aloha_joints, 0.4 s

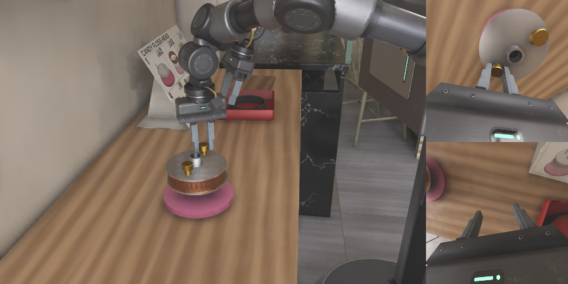R joints 116 27 -109 120 -69 -3 -10, 527 -165 149, 34 7 -94, 20 -98 0, 66. L joints 115 0 -128 72 -61 35 81, 613 88 123, 0 0 -100, 99 16 0, 24. Torso joints 705. Base. Camera 629 941 562, -4 -89 -45, -100 7 -5
[1.999, 0.007, -2.237, 1.250, -1.062, 0.608, 1.418, 0.22, 2.031, 0.476, -1.911, 2.088, -1.201, -0.050, -0.178, 0.60, 0.705, 0.000, 0.000, 0.000]

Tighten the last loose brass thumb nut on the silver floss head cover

[2.010, 0.003, -2.255, 1.259, -1.040, 0.619, 0.435, 0.00, 2.034, 0.477, -1.910, 2.091, -1.202, -0.049, -0.176, 0.60, 0.705, 0.000, 0.000, 0.000]
